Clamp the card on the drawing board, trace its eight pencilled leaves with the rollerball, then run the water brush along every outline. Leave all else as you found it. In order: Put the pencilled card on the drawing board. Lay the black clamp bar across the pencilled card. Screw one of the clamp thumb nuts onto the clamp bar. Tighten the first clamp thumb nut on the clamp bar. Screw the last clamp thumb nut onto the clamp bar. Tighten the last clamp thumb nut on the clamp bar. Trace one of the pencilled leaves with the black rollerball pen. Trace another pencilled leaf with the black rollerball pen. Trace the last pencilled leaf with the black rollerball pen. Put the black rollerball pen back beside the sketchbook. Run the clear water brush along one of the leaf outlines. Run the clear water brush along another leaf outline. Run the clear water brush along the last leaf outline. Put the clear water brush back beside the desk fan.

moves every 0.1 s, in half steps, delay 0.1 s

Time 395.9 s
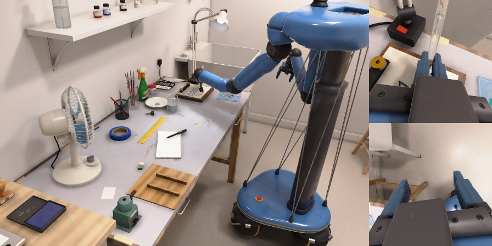C529 R677702784493590543597516482080e692693694 L534709783511553584599500487010e576670671

L492504486
L492502488
L490502488
L490502488
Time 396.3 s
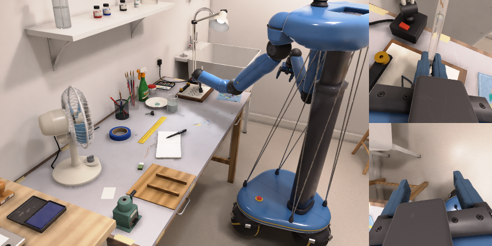C529 R677702784493590543597516482080e692693694 L532709780512553584599500486010e576671669

L490502490
L488502492
L488502492
L490502492
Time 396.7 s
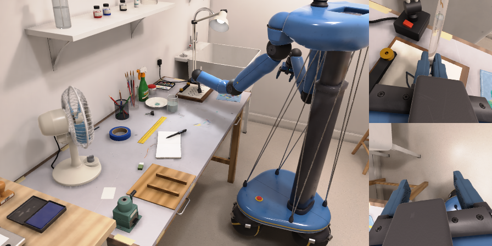C529 R677702784493590543597516482080e692693694 L530709779512553584599500487010e575671669

L494498496
L496492498
L498488500
L500486500
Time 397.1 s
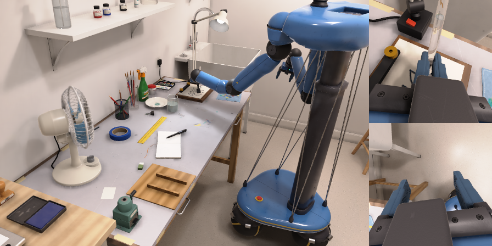C529 R677702784493590543597516482080e692693694 L529708778511553584599500487010e575671668

hold
hold
hold
L500498500
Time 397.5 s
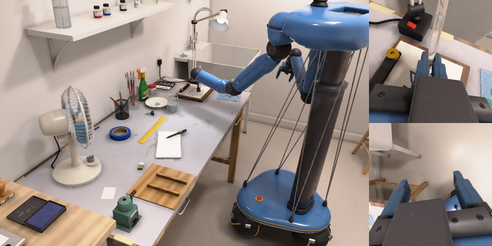C529 R677702784493590543597516482080e692693694 L529707778511553584599500487010e575671668

hold
L498504500500492500500
L496508500500484500500
L496504498502480500500
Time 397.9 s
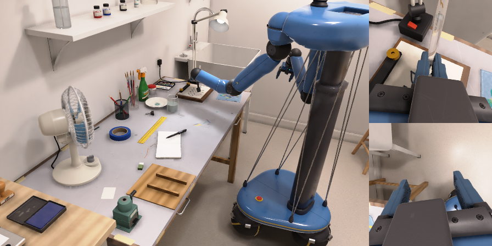C529 R677702784493590543597516482080e692693694 L528707778509553584599500489010e575672668

L496498498502478500500
L494498496500478500500
L492496494500478500500
L494498494500476500500
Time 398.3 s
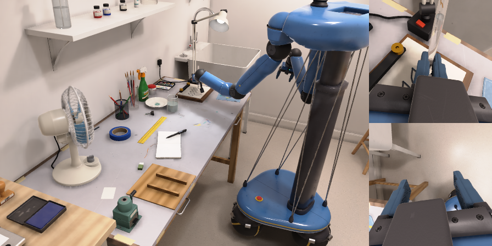C529 R677702784493590543597516482080e692693694 L527707777496553585600500505010e580676665

L494498494500474502500
L492498492500472502500
L492496492500472500500
L492498490500470500500
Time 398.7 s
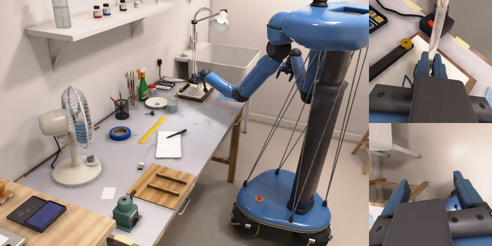C529 R677702784493590543597516482080e692693694 L526707776479553582597500524010e585679663

L492498490502468500500
L492500488502466500500
L490498488500466500500
L490498488500464500500
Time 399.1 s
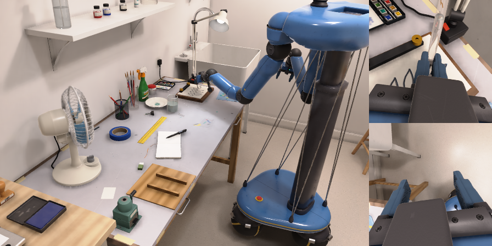C529 R677702784493590543597516482080e692693694 L524707773460552576588500547010e590682662

L492500486500464500500
L492500486500464500500
L492500486500464500500
L492500486500464502500
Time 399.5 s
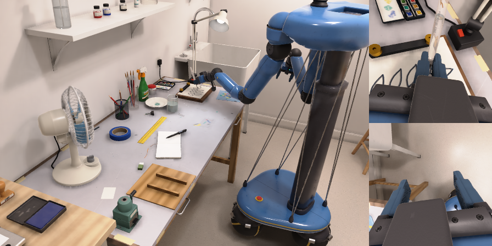C529 R677702784493590543597516482080e692693694 L522707771441552562573500569010e593682663

L492498484500464502500
L494500484500466500500
L496500486500468500500
L494500486500468500500
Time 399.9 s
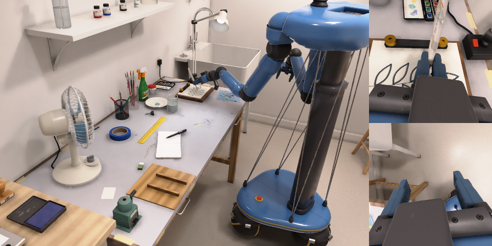C529 R677702784493590543597516482080e692693694 L520707767427552544552500585010e595680668

L496502488500470500500
L498500488500472500500
L498500486500474500500
L498500488500476500500
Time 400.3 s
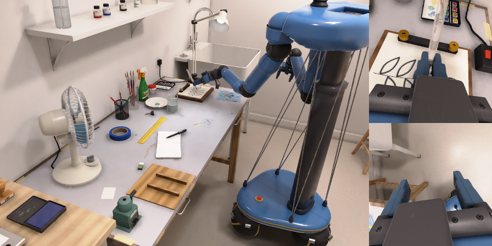C529 R677702784493590543597516482080e692693694 L519707765418551527531500595010e595676674

L498502490500476500500
L498502490500478500500
L498502490500480500500
L500502490500480500500
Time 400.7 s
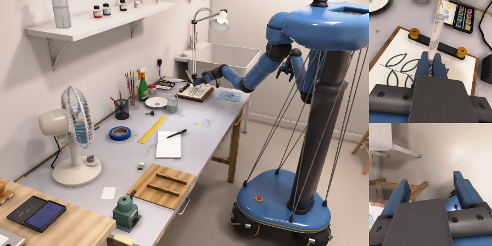C529 R677702784493590543597516482080e692693694 L518707762415551511513500599010e594671680

L500500492500482500500
L500500494500488500500
hold
hold
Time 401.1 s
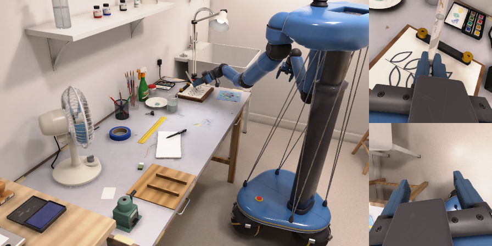C529 R677702784493590543597516482080e692693694 L518708761414551501501500600010e594667685

L500498500
hold
L500502500
L500504502
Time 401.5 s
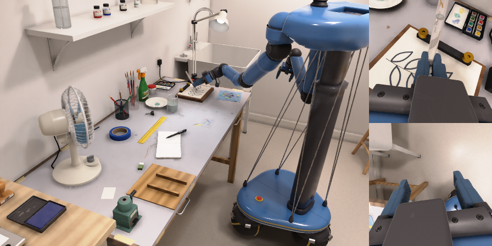C529 R677702784493590543597516482080e692693694 L518708760414551500500500600010e594666685

L500506502
L502506500
L504504502
L506504506
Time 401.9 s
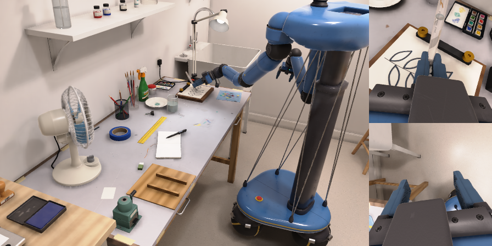C529 R677702784493590543597516482080e692693694 L518709761414551500500500600010e594666686

L508504510
L510504512
L510504512
L510504510
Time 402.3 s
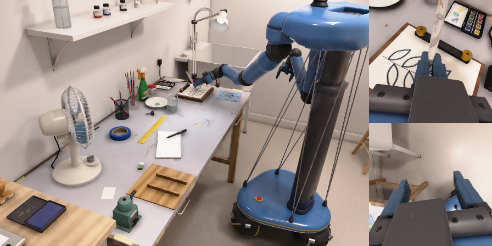C529 R677702784493590543597516482080e692693694 L519709762414550500500500600010e594664687

L512504508
L514504508
L514504508
L516504508
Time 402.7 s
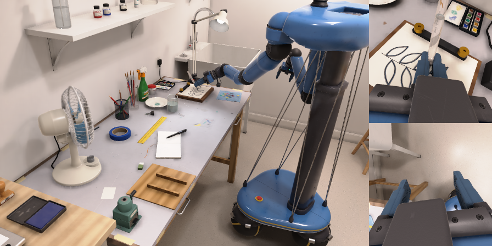C529 R677702784493590543597516482080e692693694 L521709764414550500500500600010e594663689

L516504506
L516504504
L516504502
L516504500
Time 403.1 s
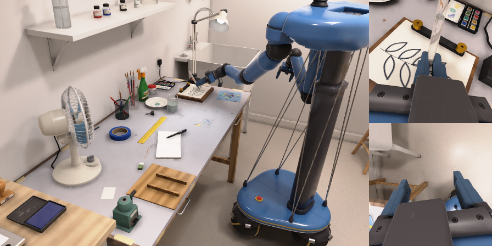C529 R677702784493590543597516482080e692693694 L524708765414550500500500600010e596663689

L516504500
L516504500
L514504498
L514504498
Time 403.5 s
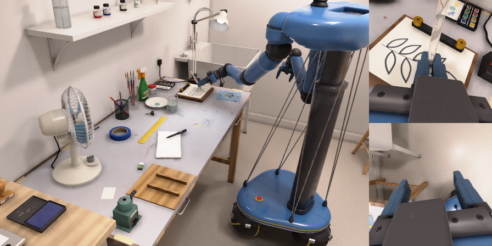C529 R677702784493590543597516482080e692693694 L527708765414550500500500600010e597664689

L514504498
L514504498
L516504496
L514504498
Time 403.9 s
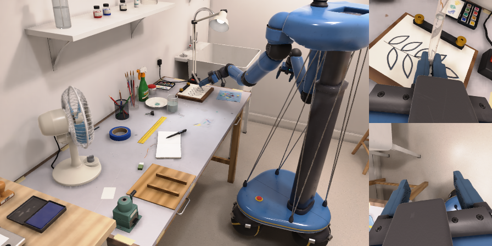C529 R677702784493590543597516482080e692693694 L529708764414550500500500600010e598665688

L510500498
L506494498
L502488500
L500488500
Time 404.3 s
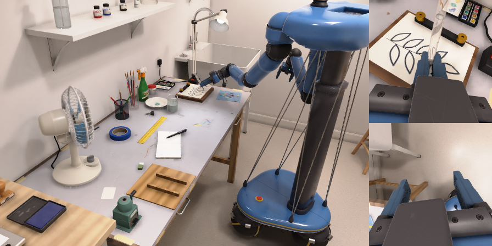C529 R677702784493590543597516482080e692693694 L531708764414551500501500600010e599667686

L500492500
hold
hold
L500492498
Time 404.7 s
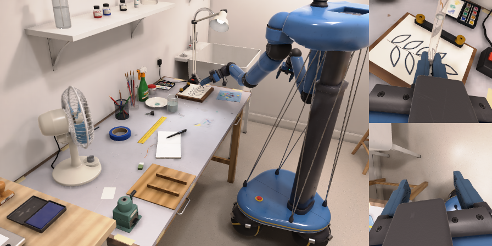C529 R677702784493590543597516482080e692693694 L531706764414551500500500600010e599667686

L498482492
L497472478502502500500
L495464464504502498500
L492468442504504496500
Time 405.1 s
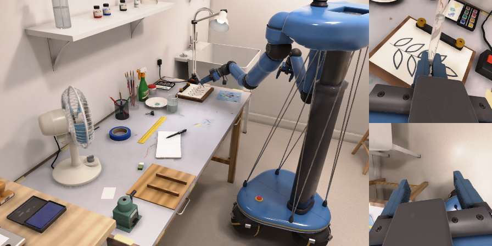C529 R677702785493590543597516482080e692693694 L531703762414551501501499600010e600670683

L490476424506506496500
L487488410508508494500
L487496406510508492500
L485500404510508492500
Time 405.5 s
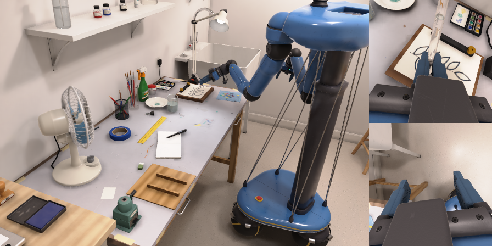C529 R677702784493590543597516482080e692693694 L529698746417555508506495600010e601682667

L485498404510508494500
L487496404510508492500
L487494404510508492500
L487492406510510492500
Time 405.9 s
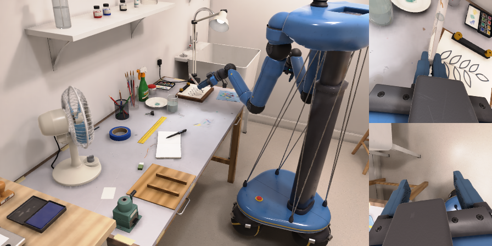C529 R677702784493590543597516482080e692693694 L526698725421559518512486598010e603690646

L489490406510510492500
L489488404510508492500
L487488406510508492500
L487488406510508490500
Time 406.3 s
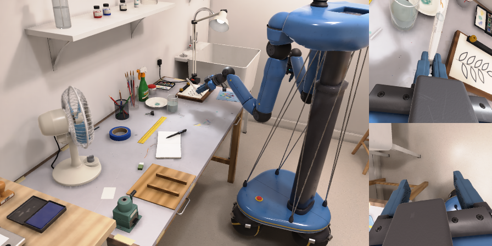C529 R677702784493590543597516482080e692693694 L524695704427562529518477596010e609693629

L487490404510508490500
L489490406510508492500
L489488406508508492500
L487488406508508490500
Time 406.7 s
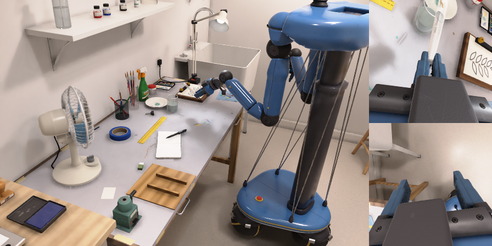C529 R677702784493590543597516482080e692693694 L521693683434565539523468592010e618693621

L487490406510508490500
L487490404508508490500
L489488406508508492500
L489490414506506492500
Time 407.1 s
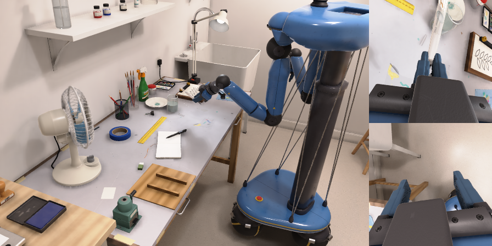C529 R677702784493590543597516482080e692693694 L519690662442567547526461588010e619693623

L490492426504504494500
L492494448502502496500
L495498468
hold
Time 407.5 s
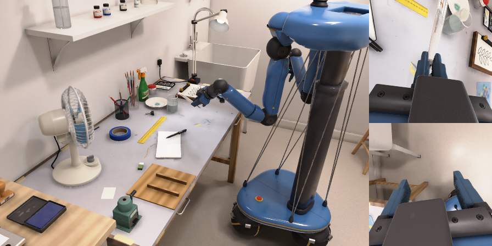C529 R677702784493590543597516482080e692693694 L517688646447567552528456585010e614694623

hold
L500500500
hold
hold
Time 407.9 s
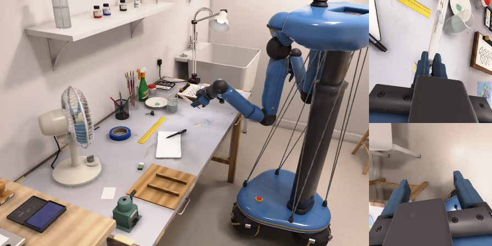C529 R677702784493590543597516482080e692693694 L516688644447567552528456586010e613694623

B499501500
B498504499
B496509499
B494513499
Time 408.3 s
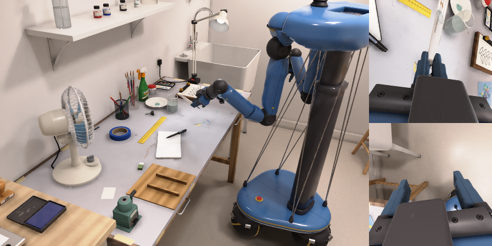C529 R677702784493590543597516482080e692693693 L516688644447567552528456586010e613694623

B492516499
B490519498
B489522497
B487525497
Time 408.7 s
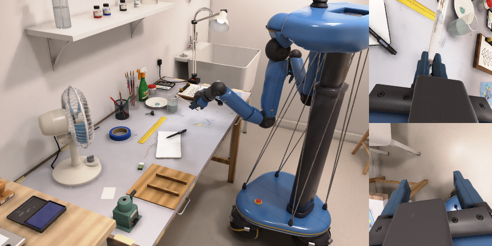C529 R675702776493590543597516481080e690693686 L513689637447567552528456585010e610694616

B486528497
B484531496
B483533496
B482536496
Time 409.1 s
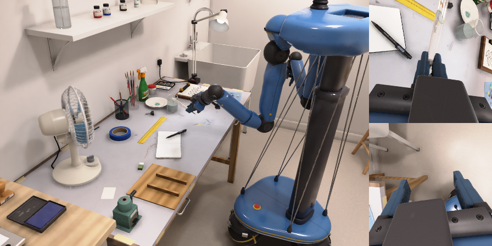C529 R672702764493590543597516480080e686693672 L509688626448567552529456585010e605694603

B481538496
B480540495
B479542495
B478544495
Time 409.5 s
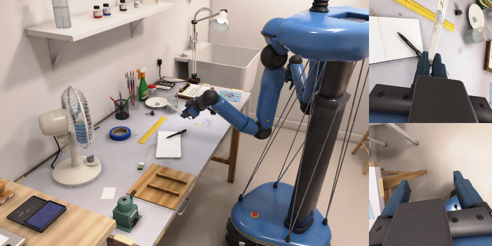C529 R667702746494590543596516479080e680693655 L502688610449567553530456585010e598694587

B477546495
B476547495
B476548495
B476548494
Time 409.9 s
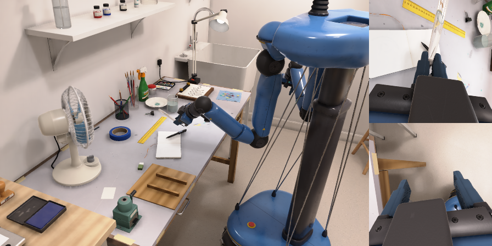C529 R661702724495590543596516477080e672693633 L494688591449567554531456584010e590694566

B476549494
B475549494
B475549495
B476549495
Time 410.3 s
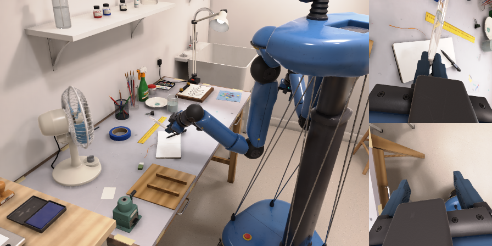C529 R654702702496590543596516476080e664693610 L485688572450567555533456584010e580694545

B476548495
B476547494
B477546494
B478545495
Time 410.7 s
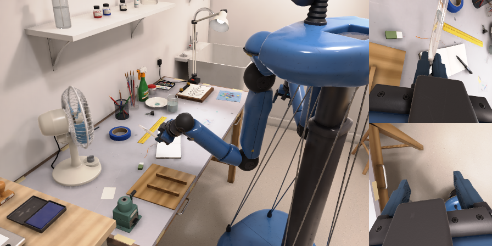C529 R647702679496590543595516474080e655693587 L476689552451567556534456583010e570694524

B478544496
B479542495
B480540495
B481538496
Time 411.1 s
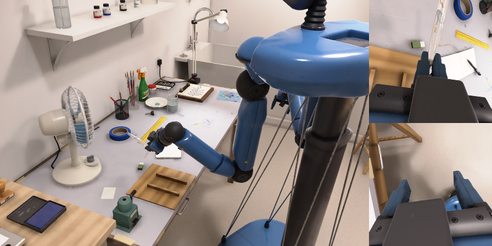C529 R640702659497590543595516473080e647693567 L467689534452567556536456582010e561694505

B482535496
B483532496
B485530497
B486527497
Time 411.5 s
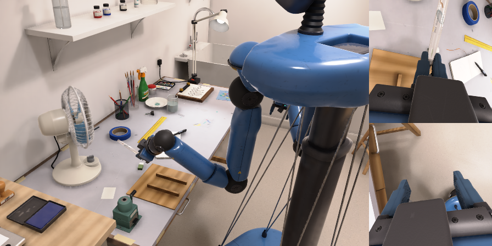C529 R635702642498590543594516471080e640693550 L459689520453567557537456582010e553694489

B488524497
B489521498
B491518498
B493515498
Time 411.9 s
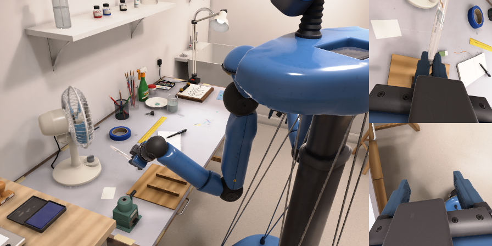C529 R630702631498590544594516471080e635693539 L454689510453567557537456582010e548694478

B495511499
B496507499
B498504499
hold
